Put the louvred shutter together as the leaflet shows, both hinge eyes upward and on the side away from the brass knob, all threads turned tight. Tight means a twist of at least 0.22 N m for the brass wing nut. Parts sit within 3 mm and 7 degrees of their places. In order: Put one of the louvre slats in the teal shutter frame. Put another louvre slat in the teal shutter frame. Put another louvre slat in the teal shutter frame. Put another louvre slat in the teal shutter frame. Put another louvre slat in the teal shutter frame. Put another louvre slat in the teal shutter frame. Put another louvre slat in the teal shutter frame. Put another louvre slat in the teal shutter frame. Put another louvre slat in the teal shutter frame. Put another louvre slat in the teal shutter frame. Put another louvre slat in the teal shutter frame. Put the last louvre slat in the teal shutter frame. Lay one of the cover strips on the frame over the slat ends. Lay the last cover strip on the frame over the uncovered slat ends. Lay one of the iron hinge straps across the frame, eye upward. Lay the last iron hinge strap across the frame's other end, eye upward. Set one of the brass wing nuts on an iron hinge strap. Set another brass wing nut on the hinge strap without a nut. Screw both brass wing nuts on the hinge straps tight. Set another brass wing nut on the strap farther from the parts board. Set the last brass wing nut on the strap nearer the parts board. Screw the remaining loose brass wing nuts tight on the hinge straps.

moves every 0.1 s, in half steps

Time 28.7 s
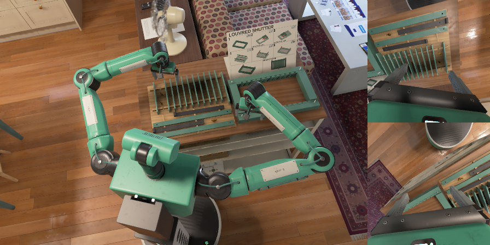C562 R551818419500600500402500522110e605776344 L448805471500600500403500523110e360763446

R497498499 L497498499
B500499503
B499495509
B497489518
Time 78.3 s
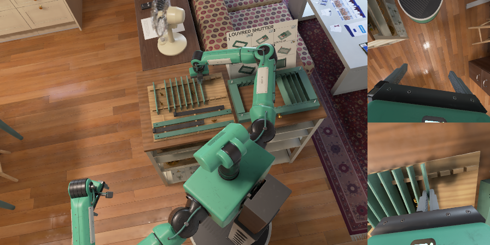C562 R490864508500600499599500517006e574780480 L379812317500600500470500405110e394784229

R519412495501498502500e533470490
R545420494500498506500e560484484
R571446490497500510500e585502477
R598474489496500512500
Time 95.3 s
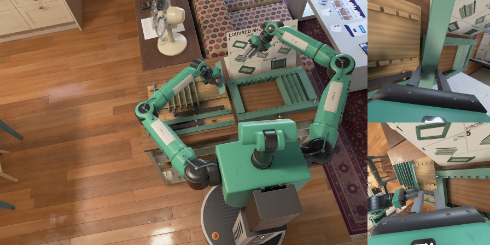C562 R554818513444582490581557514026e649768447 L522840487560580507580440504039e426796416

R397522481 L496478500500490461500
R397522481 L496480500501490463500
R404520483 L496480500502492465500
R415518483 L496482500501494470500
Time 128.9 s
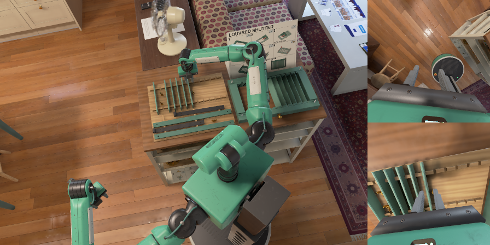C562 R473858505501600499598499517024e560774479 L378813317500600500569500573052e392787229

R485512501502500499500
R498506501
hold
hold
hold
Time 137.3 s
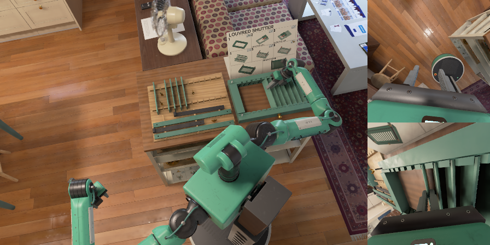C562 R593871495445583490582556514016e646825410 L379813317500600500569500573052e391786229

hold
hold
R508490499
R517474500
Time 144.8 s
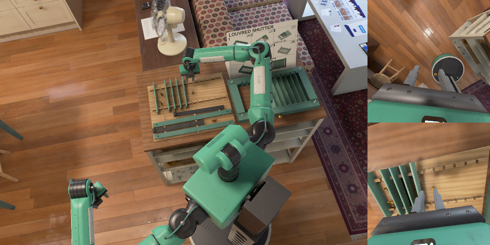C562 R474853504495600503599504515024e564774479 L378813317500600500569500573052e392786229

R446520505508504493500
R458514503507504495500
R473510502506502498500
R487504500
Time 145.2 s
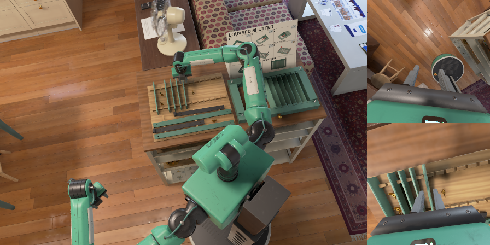C562 R464857505499600507599500513024e552774479 L378813317500600500569500573052e392786229

R498500501502500499500
R502498499
hold
hold
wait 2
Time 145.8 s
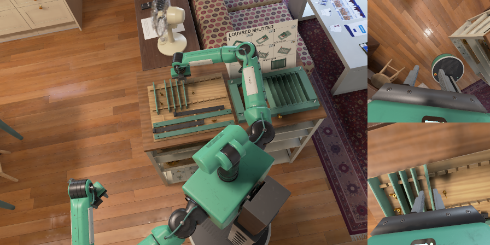C562 R463857505500600508599499513024e551774479 L378813317500600500569500573052e392786229

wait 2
R504510499
R504524499
R504536499
R504538499501500502500
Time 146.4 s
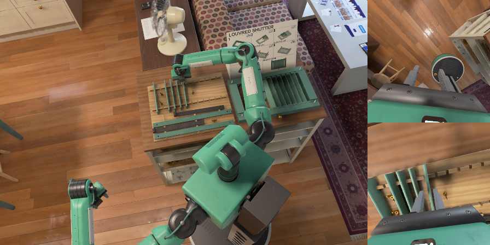C562 R464862505500600508599499513024e551776480 L378813317500600500569500573052e392786229

R504532499e492510501
R504522499
R502510499
hold
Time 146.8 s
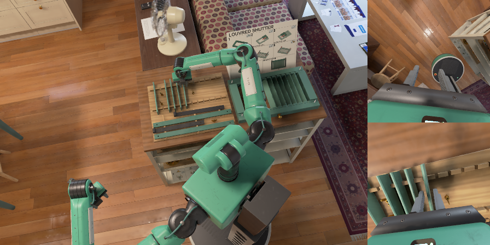C562 R464867504499600508599500513024e550778480 L378813317500600500569500573052e392786229

hold
R502498499500500500476
hold
hold
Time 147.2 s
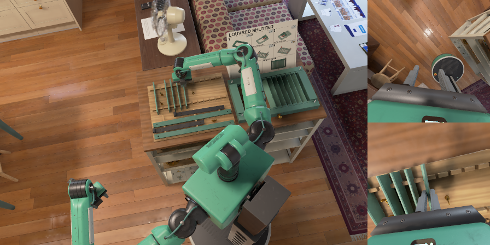C562 R464867504499600508599500513006e550778480 L378813317500600500569500573052e392786229

hold
hold
hold
R502478499
R502456499
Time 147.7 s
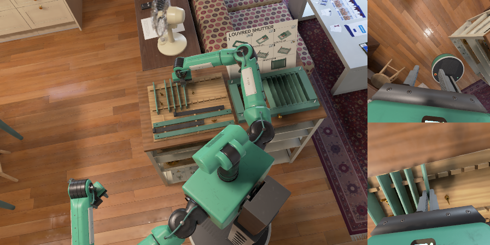C562 R464866505499600508599500513006e550777480 L378813317500600500569500573052e392786229

R508426499499500503500
R522412496
R547422495498498505500
R573446494497498510500
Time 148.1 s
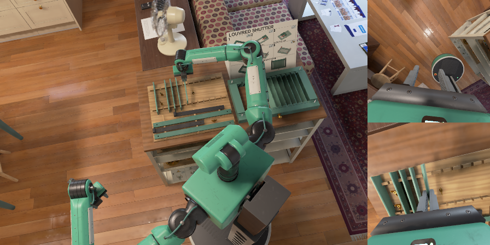C562 R468850504497600508599502514006e559772479 L378813317500600500569500573052e392786229

R599476495496498512500e615506489
R617496493495498515500e635522479
R622506490495500515500e638534470
R624506490495500515500e638544459
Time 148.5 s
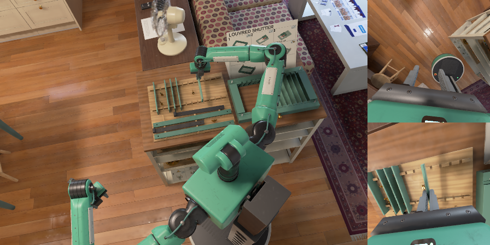C562 R492847503486599505598513514006e588776475 L378813317500600500569500573052e392786229

R620506489495498515500
R620508489495498515500
R622508490495498515500
R622504490495498515500
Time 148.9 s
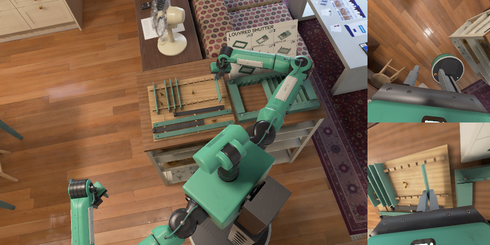C562 R514849501477597502596523515006e616788461 L379813317500600500569500573052e392786229

R622506490495498515500e597566412
R621506491496498517500e583570409
R620506489495498515500e572568407
R620504489495498515500e561560407
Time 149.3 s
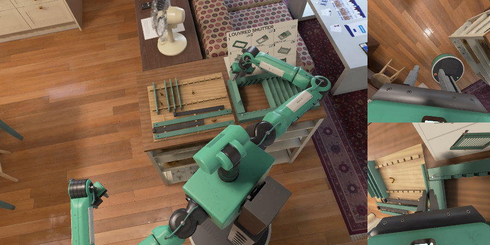C562 R544851499464593498592536515006e635803441 L379813317500600500569500573052e392786229

R621506491495498515500e551552408
R623506492495498515500e541544414
R622504490495498515500e531540422
R621506491495498515500e523534431
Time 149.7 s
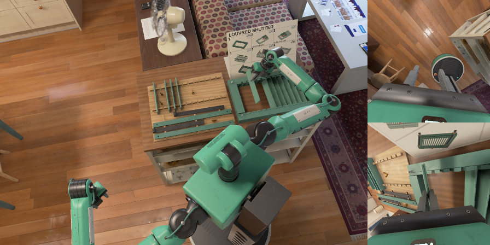C562 R570852497454589494587546515006e644813422 L379813317500600500569500573052e391786229

R616508491497498514500e516530441
R606510492497498514500e512522453
R578520492496500512500e507516467
R548530491496500508500e503514480
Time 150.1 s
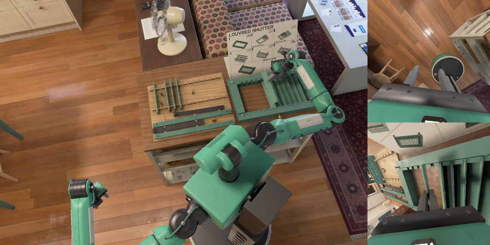C562 R592855496445583491582556514006e647819411 L379813317500600500569500573052e391786229

R517532494
R498526494501500502500
R492514496
R497504497500500500500
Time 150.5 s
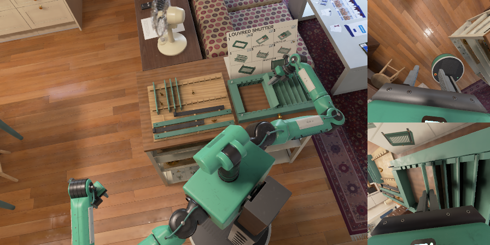C562 R593861495443582491581557514006e647820410 L378813317500600500569500573052e391786229

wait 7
R499498498
hold
hold
hold
R496504495
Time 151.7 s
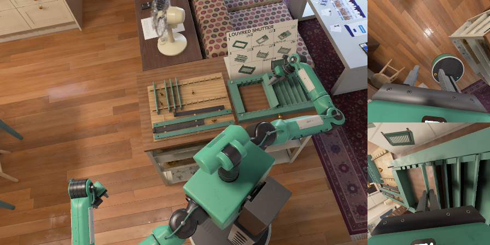C562 R593861495444582490581557514006e647820410 L379813317500600500569500573052e391786229

R492508495499500498500
R492510495
R492510496
R493510498
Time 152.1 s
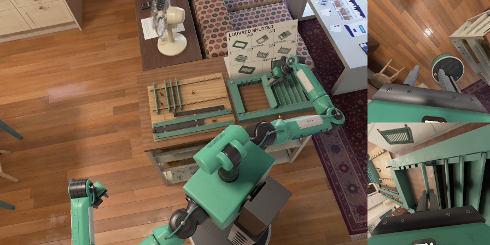C562 R591863494444583490581557514006e647820410 L378813317500600500569500573052e391786229

R490512497
R486518497e496512500
R481526494
R479528495
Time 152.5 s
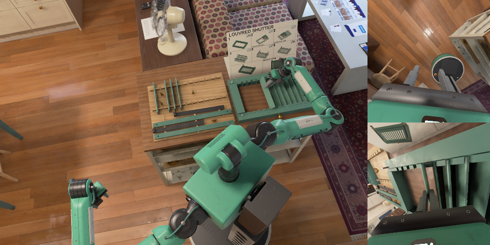C562 R588868494445583490581556514006e646822410 L379813317500600500569500573052e391786229

R481522494
R490512495
hold
hold
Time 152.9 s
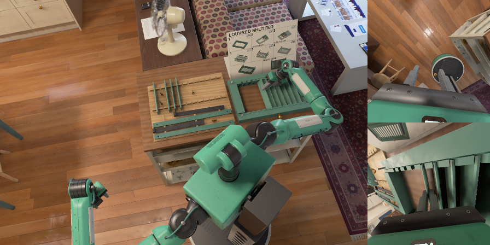C562 R586871493444583490581556514006e646822411 L379813317500600500569500573052e391786229

hold
R499496498500500500510
R499496498500500500506
hold
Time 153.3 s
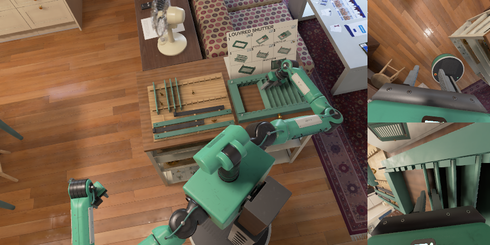C562 R585871493445583490581556514016e646822411 L378813317500600500569500573052e391786229

hold
R508492499
R518476502
R522460502502500499510e502496499
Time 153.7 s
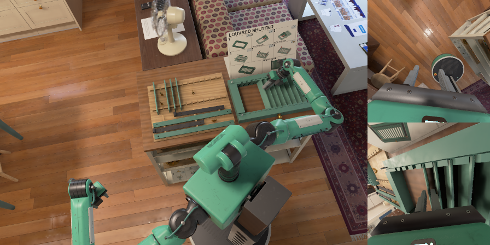C562 R588868494444583490581556514012e647821410 L379813317500600500569500573052e391786229

R521448505502500499512e501496502
R500452504500500496500
R463466505501500491500
R425480505502500489500
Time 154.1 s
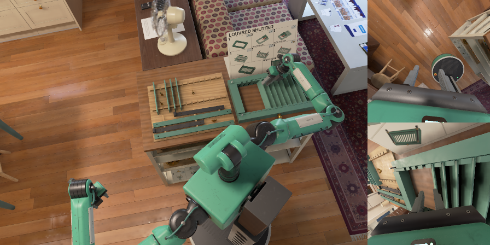C562 R584860495448585491584553514024e647819413 L379813317500600500569500573052e391786229

R397490504501500487500e486478554
R382494504501500487500e478474568
R378494505503500486500e472464579
R380494504503500486500e464456586
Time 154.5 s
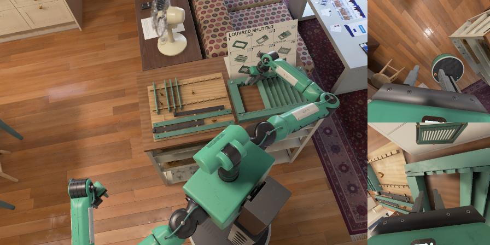C562 R562859497456590492588545515024e642812426 L378813317500600500569500573052e391786229

R380496504503500484500e453444597
R382494504503500486500e443438598
R382494504503500486500e431426601
R380494504503500486500
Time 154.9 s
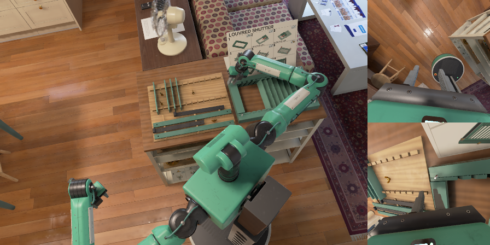C562 R533858498468594494593533516024e631799447 L379813317500600500569500573052e391786229

R378494505503500484500
R381494506503500484500
R381494506503500486500e381450581
R380494504503500486500
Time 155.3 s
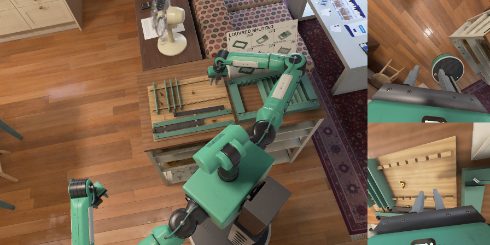C562 R507858499479598495596522517024e607785467 L378813317500600500569500573052e392786229

R380494504503500486500
R381492506505500485500
R381494506505500485500
R380494504503500486500
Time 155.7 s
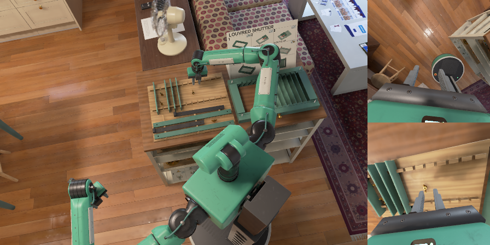C562 R481857501490599498598510517024e578778478 L378813317500600500569500573052e392786229

R380492504503500486500e348480516
R389496505503500486500e357486505
R401500505504500488500e370494495
R429510503
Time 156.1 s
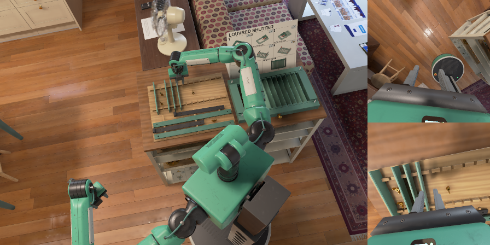C562 R457857502500600500598500517024e548775479 L378813317500600500569500573052e392786229

R460514502501500497500
R487514500
R498506501502500499500
hold
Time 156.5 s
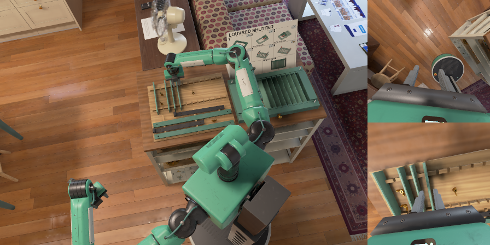C562 R454859502501600500598499517024e540776479 L378813317500600500569500573052e392786229

hold
hold
hold
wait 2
R504498500
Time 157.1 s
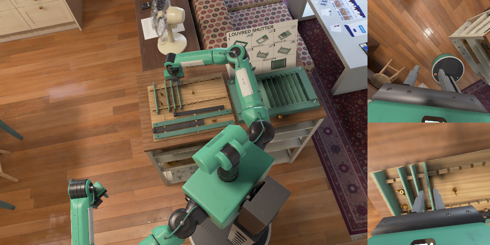C562 R454859502501600500598499517024e540776479 L378813317500600500569500573052e392786229

hold
hold
hold
R502512499
R502526499499500503500
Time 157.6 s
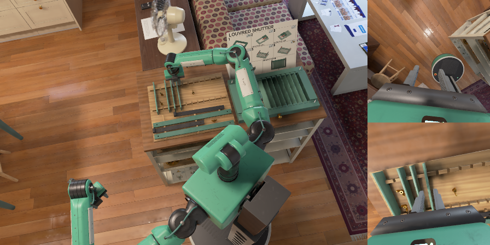C562 R454860502501600500598499517024e540777479 L378813317500600500569500573052e392786229

R504538499
R504540500
R503532501
R502522499
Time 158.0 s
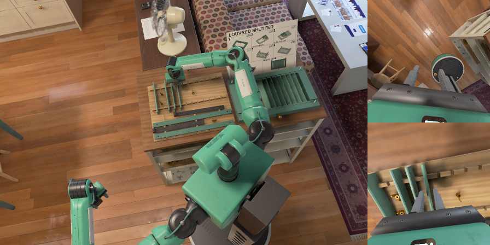C562 R454868502500600500598500517024e539781479 L378813317500600500569500573052e392786229

R502510499
hold
hold
R502500499501500502476
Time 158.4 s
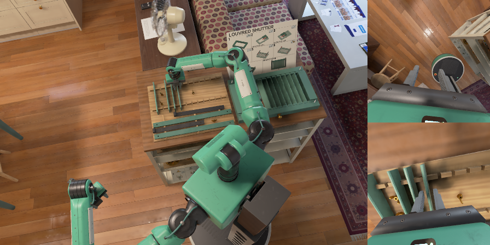C562 R454870502500600500598500517024e539782479 L378813317500600500569500573052e392786229

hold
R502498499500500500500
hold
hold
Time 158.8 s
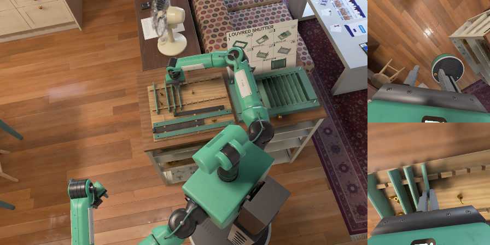C562 R454870502500600500598500517006e539782479 L378813317500600500569500573052e392786229

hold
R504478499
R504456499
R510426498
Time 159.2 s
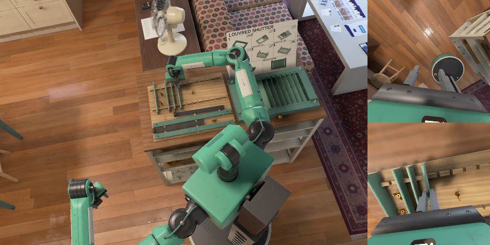C562 R455864502500600500598500517007e540780479 L378813317500600500569500573052e392786229

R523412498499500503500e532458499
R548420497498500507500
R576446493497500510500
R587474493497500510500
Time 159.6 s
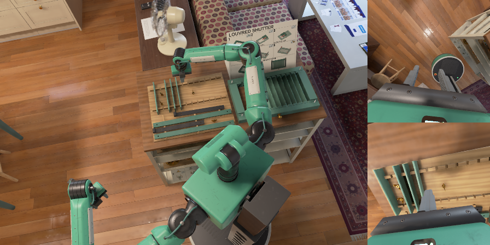C562 R466850501494600499598506517000e555773479 L378813317500600500569500573052e392786229

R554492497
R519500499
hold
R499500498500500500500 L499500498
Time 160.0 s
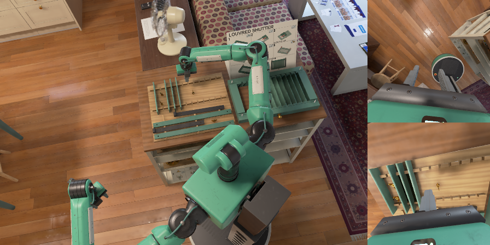C562 R470850501493600499598507517000e563773479 L378813317500600500569500573052e392786229

hold
hold
R491502499500500500524
R475508501501500497500
